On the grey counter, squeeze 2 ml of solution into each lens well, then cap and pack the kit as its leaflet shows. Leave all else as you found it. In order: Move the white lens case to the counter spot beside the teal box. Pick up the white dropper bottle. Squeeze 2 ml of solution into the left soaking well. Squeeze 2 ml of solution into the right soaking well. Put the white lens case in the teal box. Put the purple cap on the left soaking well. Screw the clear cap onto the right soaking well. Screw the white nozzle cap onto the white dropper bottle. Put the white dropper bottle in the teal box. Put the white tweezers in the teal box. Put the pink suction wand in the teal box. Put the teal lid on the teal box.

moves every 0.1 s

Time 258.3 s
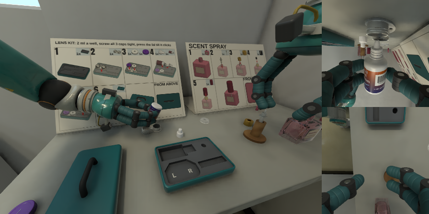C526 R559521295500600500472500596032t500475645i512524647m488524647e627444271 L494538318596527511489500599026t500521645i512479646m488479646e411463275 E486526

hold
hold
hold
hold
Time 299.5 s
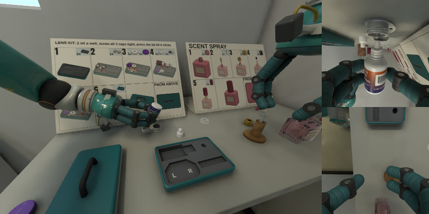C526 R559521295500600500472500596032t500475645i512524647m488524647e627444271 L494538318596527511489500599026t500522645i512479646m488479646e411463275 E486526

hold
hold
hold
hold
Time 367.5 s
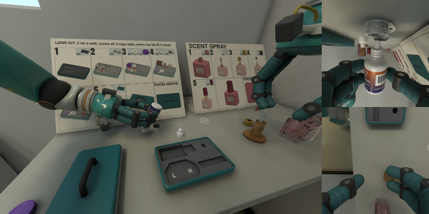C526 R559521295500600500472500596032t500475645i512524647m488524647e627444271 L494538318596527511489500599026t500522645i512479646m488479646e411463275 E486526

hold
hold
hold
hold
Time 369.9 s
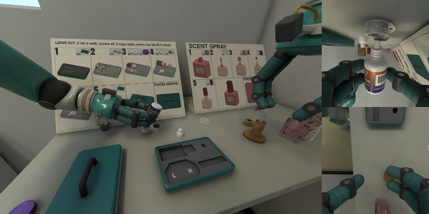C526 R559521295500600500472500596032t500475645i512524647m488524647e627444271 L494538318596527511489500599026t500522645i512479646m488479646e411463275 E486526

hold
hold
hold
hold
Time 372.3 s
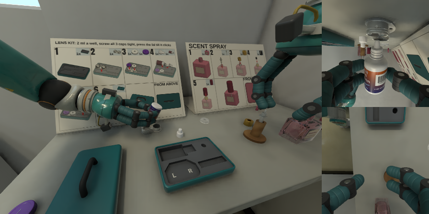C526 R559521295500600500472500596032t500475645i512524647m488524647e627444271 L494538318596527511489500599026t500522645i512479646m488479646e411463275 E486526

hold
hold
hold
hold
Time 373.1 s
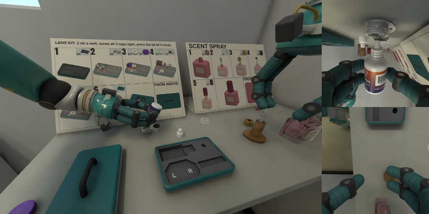C526 R559521295500600500472500596032t500475645i512524647m488524647e627444271 L494538318596527511489500599026t500522645i512479646m488479646e411463275 E486526

hold
hold
hold
hold
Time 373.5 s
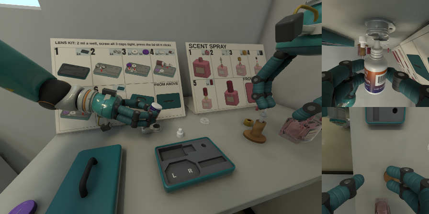C526 R559521295500600500472500596032t500475645i512524647m488524647e627444271 L494538318596527511489500599026t500522645i512479646m488479646e411463275 E486526

hold
hold
hold
hold
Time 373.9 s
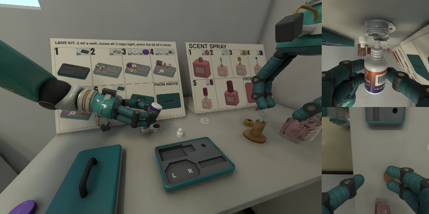C526 R559521295500600500472500596032t500475645i512524647m488524647e627444271 L494538318596527511489500599026t500522645i512479646m488479646e411463275 E486526

hold
hold
hold
hold
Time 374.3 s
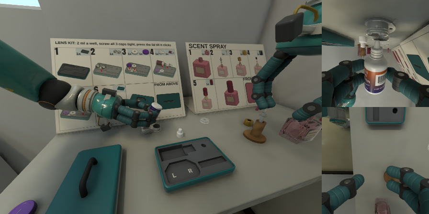C526 R559521295500600500472500596032t500475645i512524647m488524647e627444271 L494538318596527511489500599026t500522645i512479646m488479646e411463275 E486526

hold
hold
hold
hold
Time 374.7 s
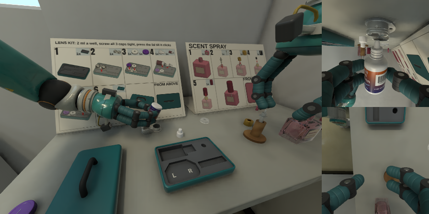C526 R559521295500600500472500596032t500475645i512524647m488524647e627444271 L494538318596527511489500599026t500522645i512479646m488479646e411463275 E486526

hold
hold
hold
hold
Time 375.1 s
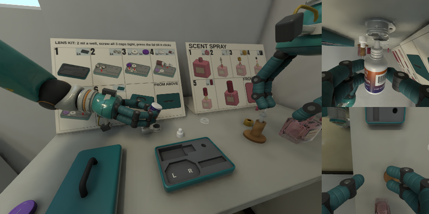C526 R559521295500600500472500596032t500475645i512524647m488524647e627444271 L494538318596527511489500599026t500522645i512479646m488479646e411463275 E486526

hold
hold
hold
hold
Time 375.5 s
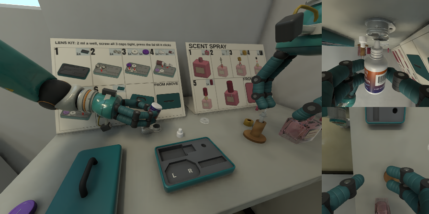C526 R559521295500600500472500596032t500475645i512524647m488524647e627444271 L494538318596527511489500599026t500522645i512479646m488479646e411463275 E486526

hold
hold
hold
hold
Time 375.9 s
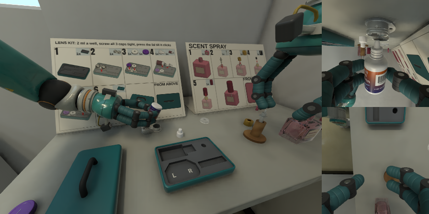C526 R559521295500600500472500596032t500475645i512524647m488524647e627444271 L494538318596527511489500599026t500522645i512479646m488479646e411463275 E486526

hold
hold
hold
hold
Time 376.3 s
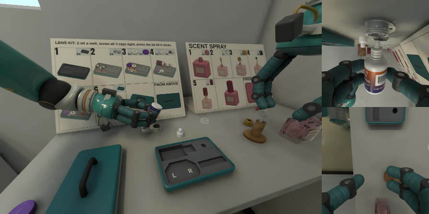C526 R559521295500600500472500596032t500475645i512524647m488524647e627444271 L494538318596527511489500599026t500522645i512479646m488479646e411463275 E486526

hold
hold
hold
hold
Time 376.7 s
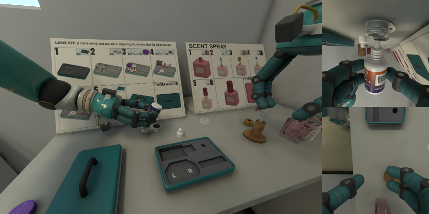C526 R559521295500600500472500596032t500475645i512524647m488524647e627444271 L494538318596527511489500599026t500522645i512479646m488479646e411463275 E486526

hold
hold
hold
hold
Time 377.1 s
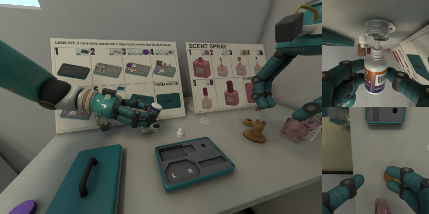C526 R559521295500600500472500596032t500475645i512524647m488524647e627444271 L494538318596527511489500599026t500522645i512479646m488479646e411463275 E486526

hold
hold
hold
hold
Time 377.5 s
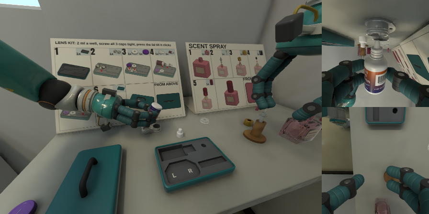C526 R559521295500600500472500596032t500475645i512524647m488524647e627444271 L494538318596527511489500599026t500522645i512479646m488479646e411463275 E486526

hold
hold
hold
hold
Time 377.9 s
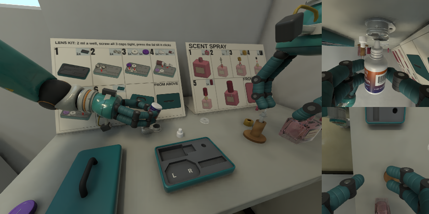C526 R559521295500600500472500596032t500475645i512524647m488524647e627444271 L494538318596527511489500599026t500522645i512479646m488479646e411463275 E486526

hold
hold
hold
hold
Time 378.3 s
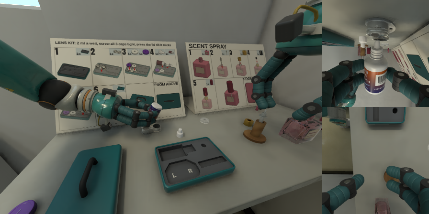C526 R559521295500600500472500596032t500475645i512524647m488524647e627444271 L494538318596527511489500599026t500522645i512479646m488479646e411463275 E486526

hold
hold
hold
hold
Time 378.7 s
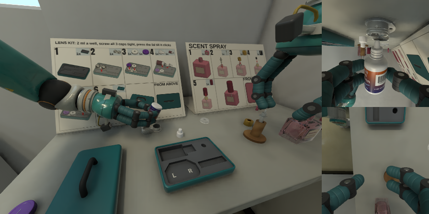C526 R559521295500600500472500596032t500475645i512524647m488524647e627444271 L494538318596527511489500599026t500522645i512479646m488479646e411463275 E486526

hold
hold
hold
hold
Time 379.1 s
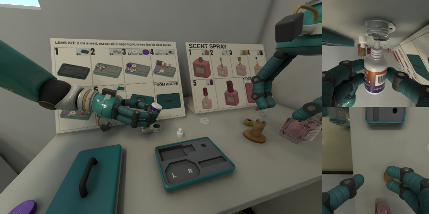C526 R559521295500600500472500596032t500475645i512524647m488524647e627444271 L494538318596527511489500599026t500522645i512479646m488479646e411463275 E486526

hold
hold
hold
hold
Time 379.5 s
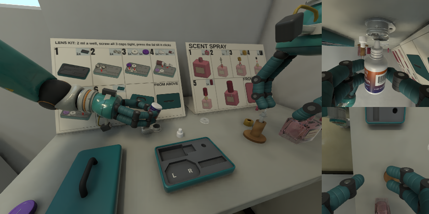C526 R559521295500600500472500596032t500475645i512524647m488524647e627444271 L494538318596527511489500599026t500522645i512479646m488479646e411463275 E486526

hold
hold
hold
hold
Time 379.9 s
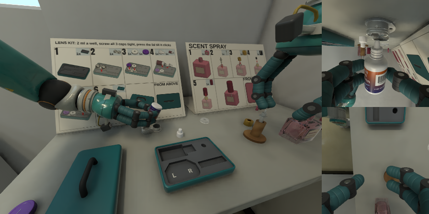C526 R559521295500600500472500596032t500475645i512524647m488524647e627444271 L494538318596527511489500599026t500522645i512479646m488479646e411463275 E486526

hold
hold
hold
hold
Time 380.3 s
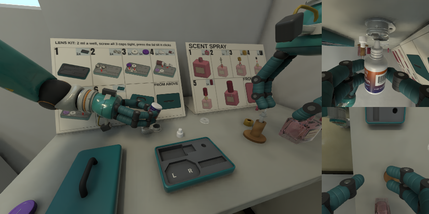C526 R559521295500600500472500596032t500475645i512524647m488524647e627444271 L494538318596527511489500599026t500522645i512479646m488479646e411463275 E486526

hold
hold
hold
hold
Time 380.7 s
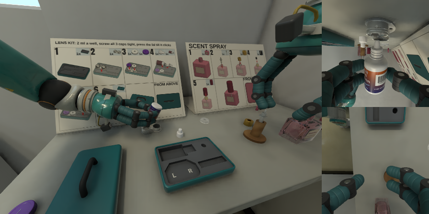C526 R559521295500600500472500596032t500475645i512524647m488524647e627444271 L494538318596527511489500599026t500522645i512479646m488479646e411463275 E486526

hold
hold
hold
hold
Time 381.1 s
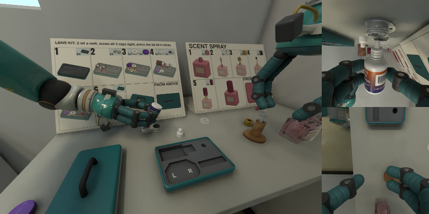C526 R559521295500600500472500596032t500475645i512524647m488524647e627444271 L494538318596527511489500599026t500522645i512479646m488479646e411463275 E486526

hold
hold
hold
hold
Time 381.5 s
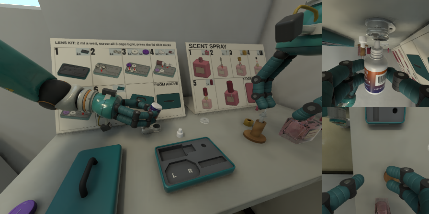C526 R559521295500600500472500596032t500475645i512524647m488524647e627444271 L494538318596527511489500599026t500522645i512479646m488479646e411463275 E486526

hold
hold
hold
hold
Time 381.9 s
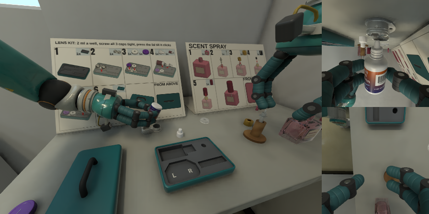C526 R559521295500600500472500596032t500475645i512524647m488524647e627444271 L494538318596527511489500599026t500522645i512479646m488479646e411463275 E486526

hold
hold
hold
hold
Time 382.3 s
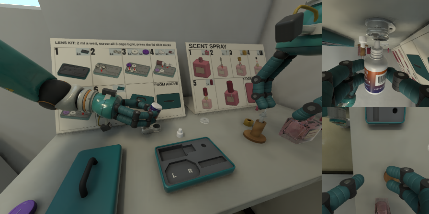C526 R559521295500600500472500596032t500475645i512524647m488524647e627444271 L494538318596527511489500599026t500522645i512479646m488479646e411463275 E486526

hold
hold
hold
hold
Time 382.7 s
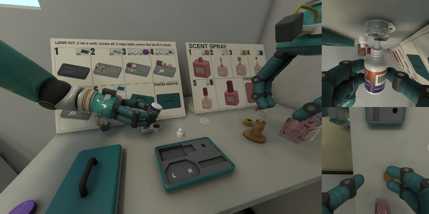C526 R559521295500600500472500596032t500475645i512524647m488524647e627444271 L494538318596527511489500599026t500522645i512479646m488479646e411463275 E486526

hold
hold
hold
hold
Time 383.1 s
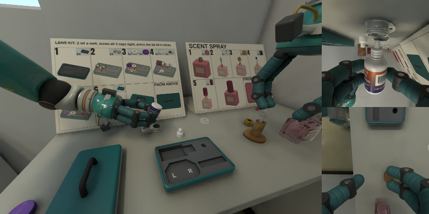C526 R559521295500600500472500596032t500475645i512524647m488524647e627444271 L494538318596527511489500599026t500522645i512479646m488479646e411463275 E486526

hold
hold
hold
hold
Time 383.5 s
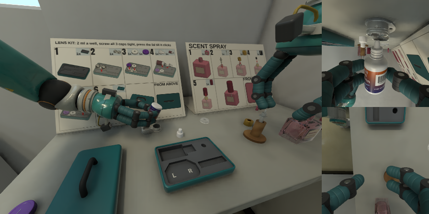C526 R559521295500600500472500596032t500475645i512524647m488524647e627444271 L494538318596527511489500599026t500522645i512479646m488479646e411463275 E486526

hold
hold
hold
hold
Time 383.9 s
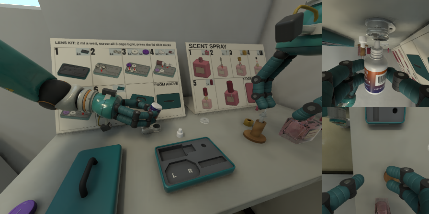C526 R559521295500600500472500596032t500475645i512524647m488524647e627444271 L494538318596527511489500599026t500522645i512479646m488479646e411463275 E486526

hold
hold
hold
hold
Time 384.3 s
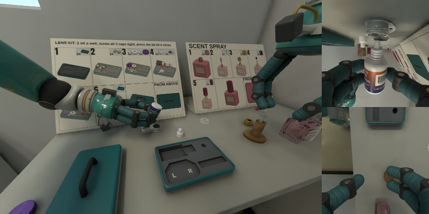C526 R559521295500600500472500596032t500475645i512524647m488524647e627444271 L494538318596527511489500599026t500522645i512479646m488479646e411463275 E486526

hold
hold
hold
hold
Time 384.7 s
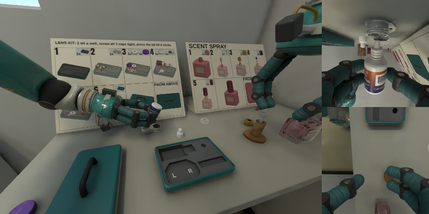C526 R559521295500600500472500596032t500475645i512524647m488524647e627444271 L494538318596527511489500599026t500522645i512479646m488479646e411463275 E486526

hold
hold
hold
hold
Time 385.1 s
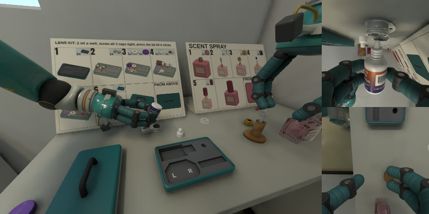C526 R559521295500600500472500596032t500475645i512524647m488524647e627444271 L494538318596527511489500599026t500522645i512479646m488479646e411463275 E486526

hold
hold
hold
hold
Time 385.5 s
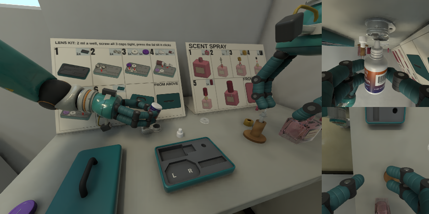C526 R559521295500600500472500596032t500475645i512524647m488524647e627444271 L494538318596527511489500599026t500522645i512479646m488479646e411463275 E486526

hold
hold
hold
hold
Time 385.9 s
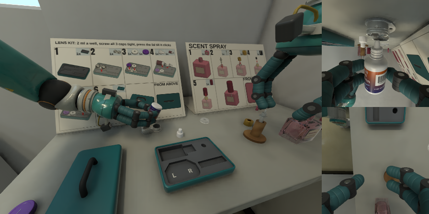C526 R559521295500600500472500596032t500475645i512524647m488524647e627444271 L494538318596527511489500599026t500522645i512479646m488479646e411463275 E486526

hold
hold
hold
hold
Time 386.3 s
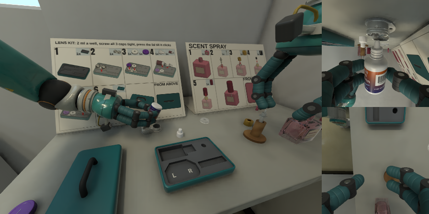C526 R559521295500600500472500596032t500475645i512524647m488524647e627444271 L494538318596527511489500599026t500522645i512479646m488479646e411463275 E486526

hold
hold
hold
hold
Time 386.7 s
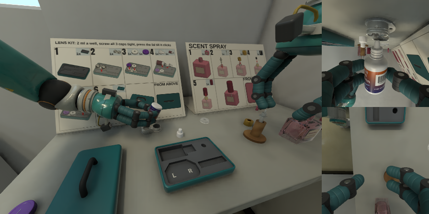C526 R559521295500600500472500596032t500475645i512524647m488524647e627444271 L494538318596527511489500599026t500522645i512479646m488479646e411463275 E486526

hold
hold
hold
hold
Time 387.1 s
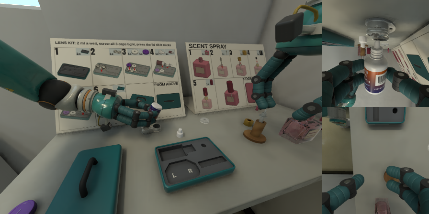C526 R559521295500600500472500596032t500475645i512524647m488524647e627444271 L494538318596527511489500599026t500522645i512479646m488479646e411463275 E486526

hold
hold
hold
hold
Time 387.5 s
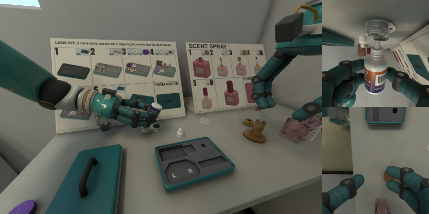C526 R559521295500600500472500596032t500475645i512524647m488524647e627444271 L494538318596527511489500599026t500522645i512479646m488479646e411463275 E486526

hold
hold
hold
hold
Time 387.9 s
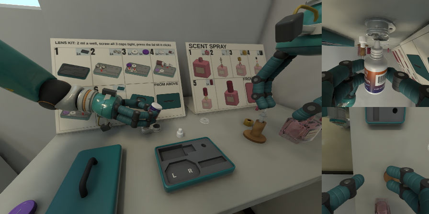C526 R559521295500600500472500596032t500475645i512524647m488524647e627444271 L494538318596527511489500599026t500522645i512479646m488479646e411463275 E486526

hold
hold
hold
hold
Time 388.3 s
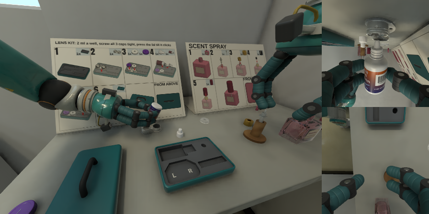C526 R559521295500600500472500596032t500475645i512524647m488524647e627444271 L494538318596527511489500599026t500522645i512479646m488479646e411463275 E486526

hold
hold
hold
hold
